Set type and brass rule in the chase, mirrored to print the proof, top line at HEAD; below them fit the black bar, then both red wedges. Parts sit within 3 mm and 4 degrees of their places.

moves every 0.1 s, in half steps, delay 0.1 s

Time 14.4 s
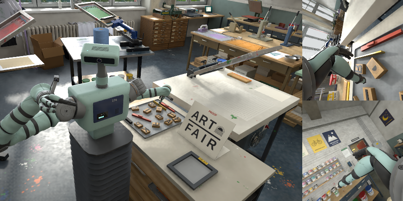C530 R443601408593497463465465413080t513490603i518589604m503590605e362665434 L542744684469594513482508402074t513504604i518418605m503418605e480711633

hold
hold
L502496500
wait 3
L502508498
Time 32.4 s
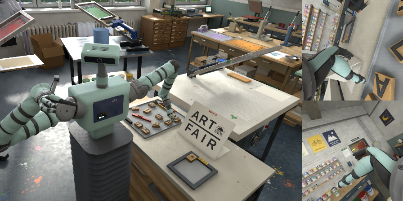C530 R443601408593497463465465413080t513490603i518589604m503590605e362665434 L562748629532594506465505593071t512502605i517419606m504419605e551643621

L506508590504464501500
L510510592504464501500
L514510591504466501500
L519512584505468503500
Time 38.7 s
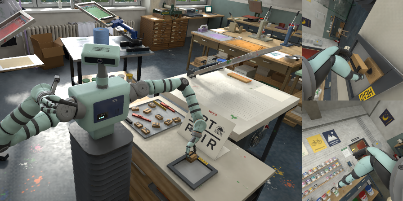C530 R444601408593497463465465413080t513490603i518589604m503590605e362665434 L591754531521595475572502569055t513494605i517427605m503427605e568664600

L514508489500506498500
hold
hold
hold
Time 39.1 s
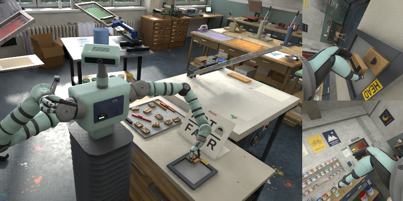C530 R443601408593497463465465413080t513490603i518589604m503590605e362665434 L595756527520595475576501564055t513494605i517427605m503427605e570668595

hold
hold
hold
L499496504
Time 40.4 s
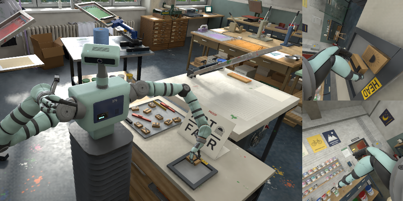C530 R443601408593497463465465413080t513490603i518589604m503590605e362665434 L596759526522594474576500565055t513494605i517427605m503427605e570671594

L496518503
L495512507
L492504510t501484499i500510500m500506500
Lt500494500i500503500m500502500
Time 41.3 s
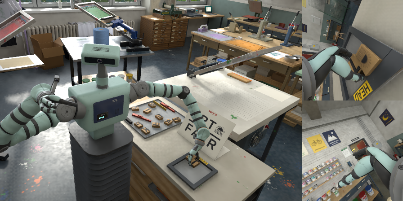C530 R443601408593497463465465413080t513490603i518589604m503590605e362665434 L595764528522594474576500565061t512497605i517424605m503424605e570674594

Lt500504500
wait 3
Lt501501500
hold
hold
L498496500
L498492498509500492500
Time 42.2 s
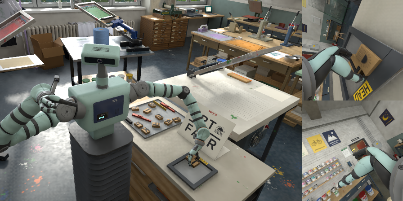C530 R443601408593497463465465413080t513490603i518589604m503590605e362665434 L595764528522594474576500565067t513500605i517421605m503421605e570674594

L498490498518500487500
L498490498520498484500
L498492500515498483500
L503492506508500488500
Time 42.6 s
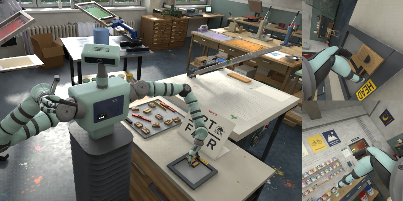C530 R443601408593497463465465413080t513490603i518589604m503590605e362665434 L595763528532594485575484564067t513501605i517421605m503421605e571669592

L510494512
L515498516
L513498516
L510498510
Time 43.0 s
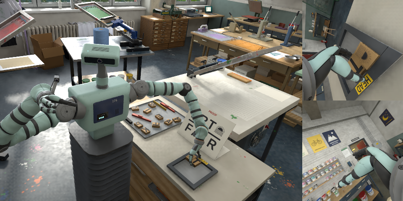C530 R443601408593497463465465413080t513490603i518589604m503590605e362665434 L598763530535593487575480564067t513501605i517421605m503421605e571667592

L505498505
hold
Lm501501500
hold
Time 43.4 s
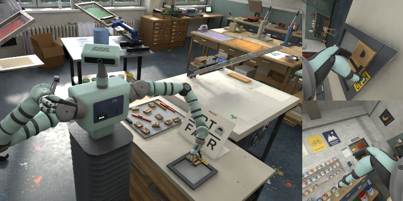C530 R443601407593497463465465413080t513490603i518589604m503590605e362665434 L599763531535593487575481564068t513501605i517420605m503420605e571668592

Li501502500
L499496504
L498490500
L496482499
L496472499
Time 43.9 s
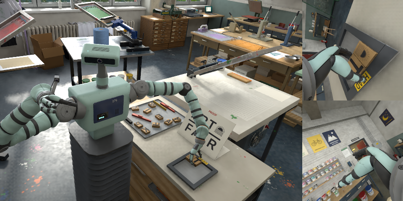C530 R443601408593497463465465413080t513490603i518589604m503590605e362665434 L598761531535593487575480564067t513501605i518421605m504421605e571666593

L494464501t500502500i500499500m500498500
L481470509500504500500i499498500
L469476522500508500500
L455480543498514502500
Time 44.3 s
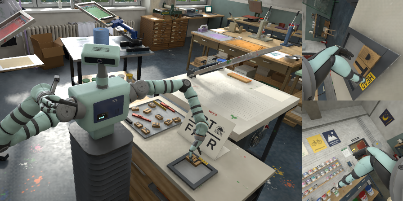C530 R443601408593497463465465413080t513490603i518589604m503590605e362665434 L596755532535593487576480562070t513502605i518420605m504419605e570662595

L444482565497520505500
L439484578497524505500
L438486584497526505500
L440486588499528506500
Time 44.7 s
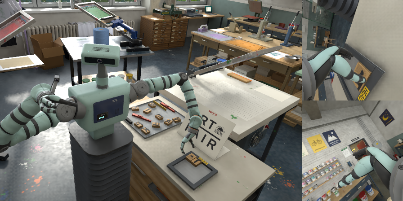C530 R443601408593497463465465413080t513490603i518589604m503590605e362665434 L583752546531593480585483550071t513503605i517419605m504419605e565655606

L442488587499528506500
L444490587499526506500
L447490589499526506500
L449490590499526506500
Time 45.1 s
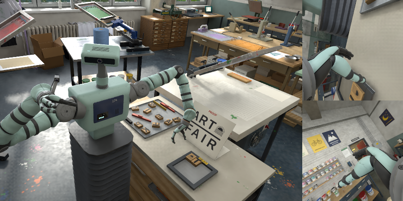C530 R443601408593497463465465413080t513490603i518589604m503590605e362665434 L569750568522594472595487530071t513503605i517419605m504419605e556645615

L451492592499526506500
L453494592499526506500
L455494591499526506500
L456494593501528504500
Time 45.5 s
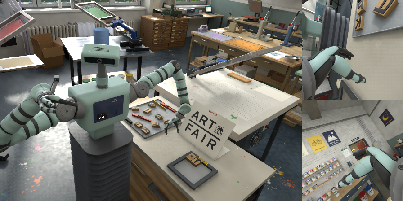C530 R443601408593497463465465413080t513490603i518589604m503590605e362665434 L559748588512594468599491511071t513503605i517419605m504419605e551639618

L458496595501528504500
L462496594501526506500
L462496594501526506500e489494508
L462498594501526506500
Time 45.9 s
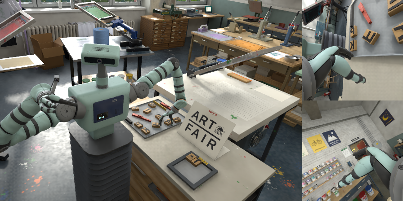C530 R443601408593497463465465413080t513490603i518589604m503590605e362665434 L550748606504594466600494493071t513503605i517419605m504419605e549636619

L464498594503526506500
L464498596503526506500
L464498596503526504500
L466500595503526504500
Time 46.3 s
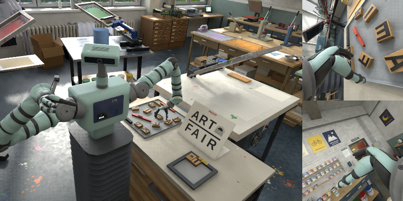C530 R443601408593497463465465413080t513490603i518589604m503590605e362665434 L542748627494594467596497473071t513503605i517419605m504419605e548636620

L468502595503528506500
L470502597503528506500
L473502598503526504500
L475502600505526503500
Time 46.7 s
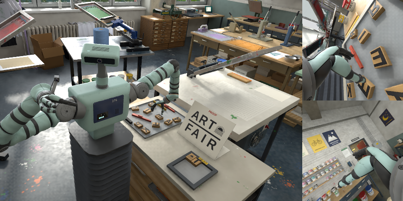C530 R443601408593497463465465413080t513490603i518589604m503590605e362665434 L535749648484594470589501454071t513503605i517419605m504419605e550640620

L477504600505526503500
L477506600505526503500
L479506601505528503500
L484508602505528503500
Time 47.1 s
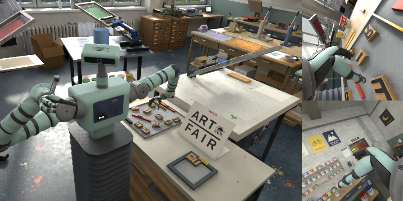C530 R443601408593497463465465413080t513490603i518589604m503590605e362665434 L529750670476594475578504438071t513503605i517419605m504419605e553649621

L486510602505526503500
L489512597506526501500
L493512587506522501500
L499514565504516501500
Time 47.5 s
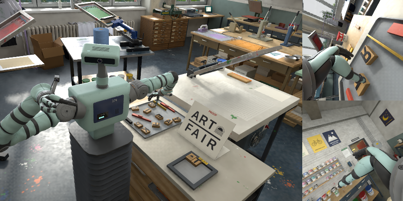C530 R443601408593497463465465413080t513490603i518589604m503590605e362665434 L526753692469594483565507424071t513503605i517419605m504419605e552662625

L505514542502512500500
L505508519
hold
hold
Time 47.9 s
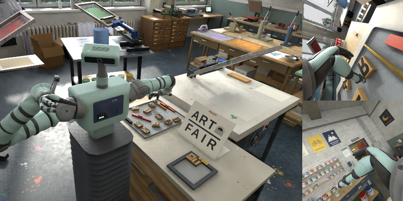C530 R443601408593497463465465413080t513490603i518589604m503590605e362665434 L527755700468593485560508420071t513503605i517419605m504419605e549671628

L500496498502500500500
hold
hold
L496512501
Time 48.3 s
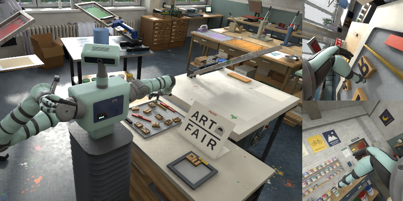C530 R443601408593497463465465413080t513490603i518589604m503590605e362665434 L527755700468594486560509420071t513503605i517419605m504419605e549671628

L494528501500498500500
L496532499
L498530500t500498500i500503500m500503500
L500522500t500492500i500505500m500508500
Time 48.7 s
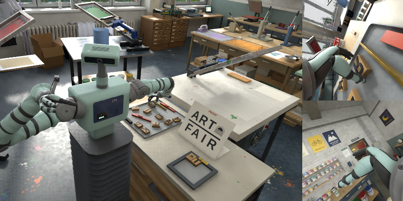C530 R443601408593497463465465413080t513490603i518589604m503590605e362665434 L526763700468594486561509421070t513502605i517420605m504419605e546678629

L500512498t500490500i500505500m500506500
L500504498t499497500i500505500m500505500
L500500498t499500500i500506500m500501500
Lt500497500i500503500m500502500
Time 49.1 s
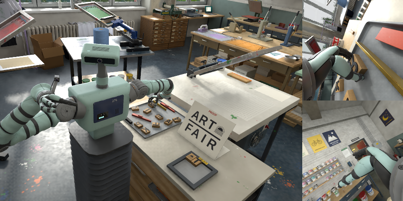C530 R443601408593497463465465413080t513490603i518589604m503590605e362665434 L526765700468594486561509421059t513496605i517425605m504425605e546680629

Lt501487500i500506501m500504500
Lt502478498i500510500m500507499
Li500512500
Lt501479498i500513499m500508499
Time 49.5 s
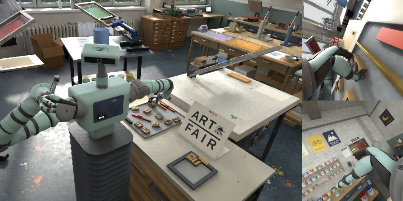C530 R443601408593497463465465413080t513490603i518589604m503590605e362665434 L527765700468594486561509421056t513494605i517427606m504426605e546680629

Li500514499m500509499
hold
L500498498
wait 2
L500490498
L498480498
L498466498
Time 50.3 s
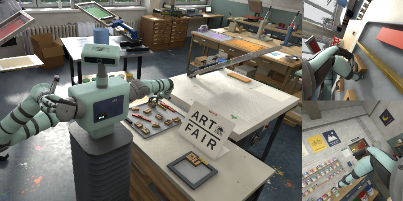C530 R443601408593497463465465413080t513490603i518589604m503590605e362665434 L526764700468594486561509421055t513494605i518427605m504426605e546679629

L499458496
L497464482500496500500
L494474465498492498500
L497480440493488495500
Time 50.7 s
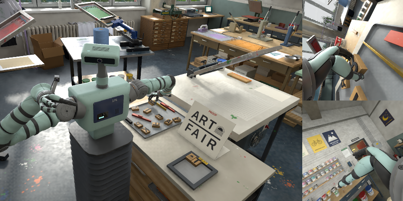C530 R443601408593497463464465413080t513490603i518589604m503590605e362665434 L526756696469594485563508423055t513494605i518427605m504426605e550669627

L505482416491482494500
L511482403491476494500
L512482398490474492500
L514484398490476492500
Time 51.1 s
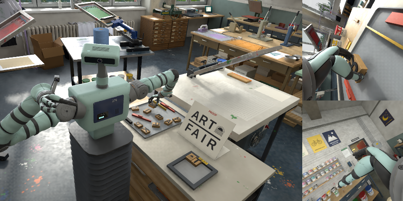C530 R443601408593497463464465413080t513490603i518589604m503590605e362665434 L528754678477594476573500432055t513494605i518427605m504426605e553658624

L517486400490476492500
L521488399492474491500
L521490399493474493500
L523490400493474493500
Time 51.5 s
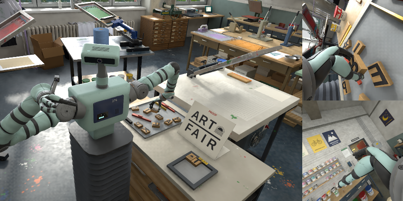C530 R443601408593497463464465413080t513490603i518589604m503590605e362665434 L533751653491594467585491448055t513494605i518427605m504426605e551642621

L527490402495474493500
L529492401495476493500
L530492403495476495500
L532492403497474494500
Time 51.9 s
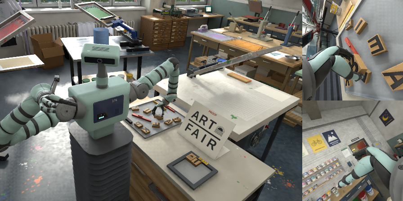C530 R443601408593497463464465413080t513490603i518589604m503590605e362665434 L539750634501593464592485463055t513494605i518427605m504426605e549636619

L534494403497474494500
L534496405497476496500
L536496404498476498500
L538496404498474498500
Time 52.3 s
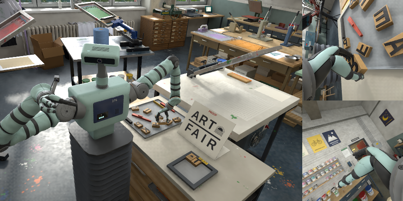C530 R443601408593497463465465413080t513490603i518589604m503590605e362665434 L546749613511593465596482481055t513494605i518427605m504426605e548633618

L538496404498474500500t502479498i499513499m500508499
L538496406498476502500
L538498406498476502500
L540498408498476502500
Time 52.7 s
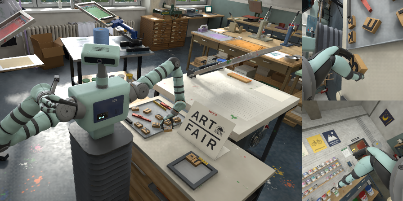C530 R443601408593497463465465413080t513490603i518589604m503590605e362665434 L555749591517593467598482500055t514494605i517427605m504426605e550635617

L542498407498476502500
L542498407499476504500
L545500409497474507500
L547500410497474507500
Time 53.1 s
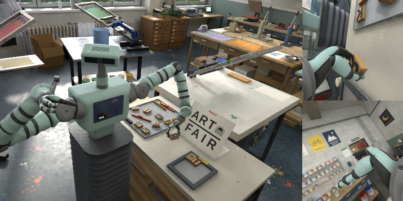C530 R443601408593497463465465413080t513490603i518589604m503590605e362665434 L565749571519594470597486518055t514494605i517427605m504426605e555642616

L547500412497476507500
L549502412495476507500e531550470
L551504412495476509500t500479497e532552464
L556504413495476509500
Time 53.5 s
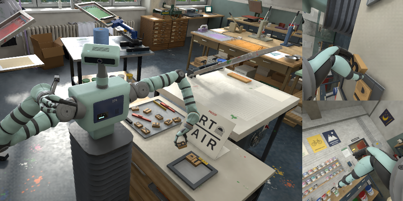C530 R443601408593497463465465413080t513490603i518589604m503590605e362665434 L578750548518594472592494538055t514494605i517427605m504426605e563657610

L556506417494476509500
L558508417493476507500
L559508418493474507500
L558510425493476507500t499480498
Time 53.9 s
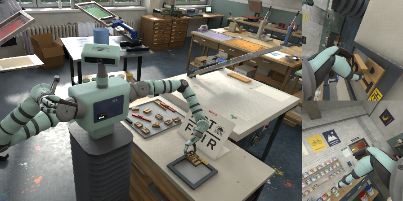C530 R443601408593497463465465413080t513490603i518589604m503590605e362665434 L591753529516594471583503555055t514494604i517427605m504426605e569669599

L556512435493480507500
L545512457494486503500t499481498i500512499m500507499
L533512478496490501500
L515508493i500511499
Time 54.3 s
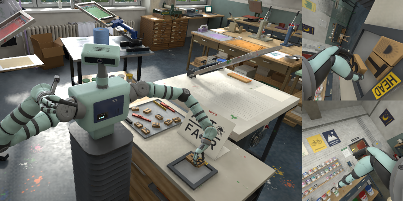C530 R444601407593497463465465413080t513490603i518589604m503590605e362665434 L601756518514594469576509564055t513494604i517427605m504426605e571678588

Lt501482499
Li500511500
hold
hold
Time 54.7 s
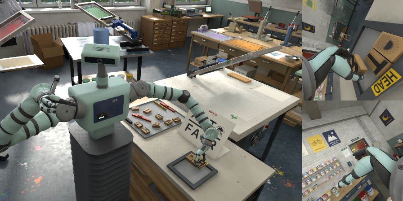C530 R443601408593497463465465413080t513490603i518589604m503590605e362665434 L602756518515594469576509564055t513495605i517427605m504427605e571678588

Lt501479498i500512499
hold
L500498502
hold
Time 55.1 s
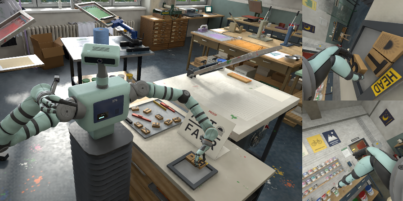C530 R443601408593497463465465413080t513490603i518589604m503590605e362665434 L602756518515594469576509564055t513495605i517427605m504427605e571678588

L498496502
hold
hold
L498502500498498498500
L498510502495498497500
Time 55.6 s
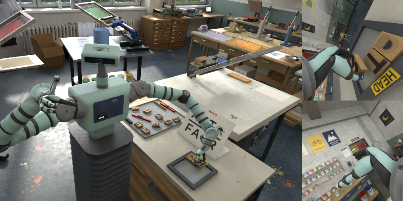C530 R443601408593497463465465413080t513490603i518589604m503590605e362665434 L602757518516594469576509565055t513495605i517427605m504427605e571679588

L498518502
L498522500
L498522502
L496518503
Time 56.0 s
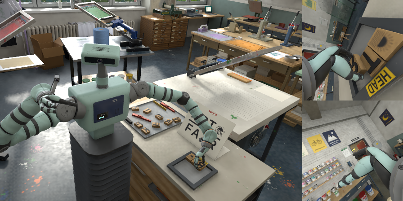C530 R443601408593497463465465413080t513490603i518589604m503590605e362665434 L602761518517593467576509565055t513495605i517427605m504427605e570682587

L497510505
L495504505t501484499i500509500m500506500
Lt500494500i500503500m500502500
Lt500501500i500499500m500499500
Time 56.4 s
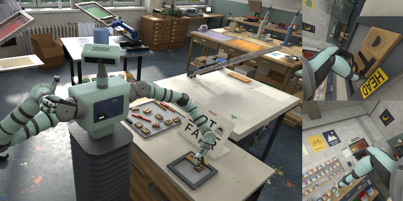C530 R443601408593497463465465413080t513490603i518589604m503590605e362665434 L601764519517593467576509565056t513495605i517427605m504426605e570684587

L498496502t500501500i500499500m500499500
Lt500502500i500498500m500498500
Lt500502500i500498500m500498500
Lt500504500i500495500m500496500
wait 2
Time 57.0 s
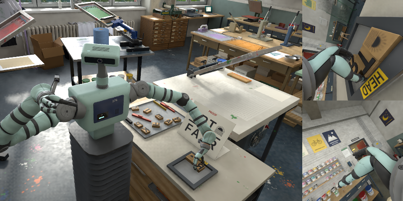C530 R443601408593497463465465413080t513490603i518589604m503590605e362665434 L601764519517593467576509565065t512499605i517422605m504422605e570684587

hold
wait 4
L498496500502500498500
L500494500509500492500
L500492498516500487500
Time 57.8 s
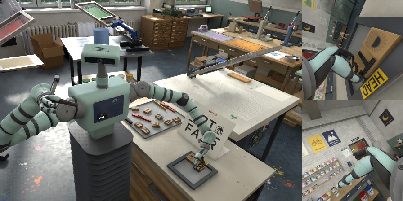C530 R443601408593497463465465413080t513490603i518589604m503590605e362665434 L601764519518593469576507565068t512501605i517421605m504421605e570682587

L498490498518500485500
L496490499515500483500
L496492499515500481500
L498494500515500483500
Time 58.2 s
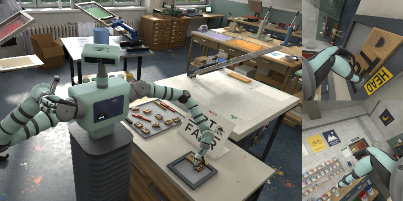C530 R443601408593497463465465413080t513490603i518589604m503590605e362665434 L602763519530594481575489565068t512501605i517421605m504421605e571676587

L505496507510500490500
L513496514
L515496516
L513498516
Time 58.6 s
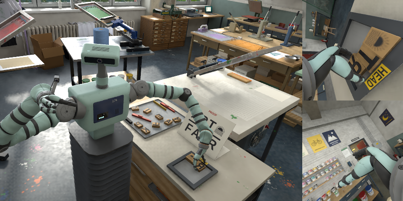C530 R443601407593497463465465413080t513490603i518589604m503590605e362665434 L603762520536592487574480564068t512501605i517420605m504421605e572674587

L510498512
L505498507
L501498504
Li500501500
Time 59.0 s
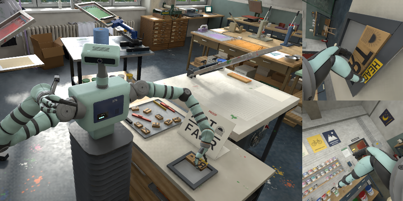C530 R443601408593497463465465413080t513490603i518589604m503590605e362665434 L606762523536592486574481564069t512501605i517420605m503420605e572675587

hold
Li501502500
L500496502m500501500
L498490500
L496482499i500502501
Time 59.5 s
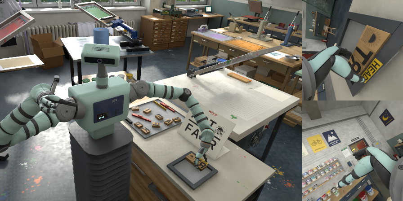C530 R443601408593497463465465413080t513490603i518589604m503590605e362665434 L606762523536592487574481564069t512501605i518420605m503420605e572675587

L496472499i500502501
L494464501t500501500i500500501m500498500
L479466508i500499500
L462472517i500498500
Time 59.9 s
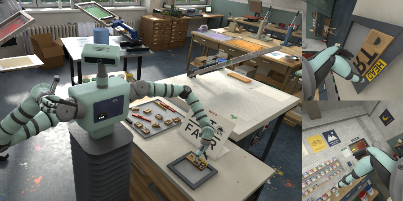C530 R443601408593497463465465413080t513490603i518589604m503590605e362665434 L604756523536592487574480564069t512502605i518421606m503420605e571669590

L448474538498498502500
L436478560497496505500
L434480575497496505500
L435484581497496507500
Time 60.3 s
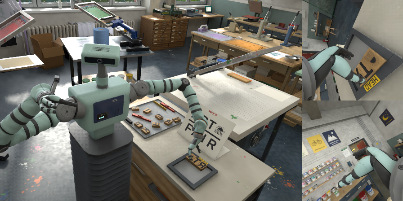C530 R443601408593497463465465413080t513490603i518589604m503590605e362665434 L593751532535593486573482566070t512502604i518419606m503419605e568662599

L439486582497496507500
L444488585497496505500
L448490586497498505500
L451492588499498504500
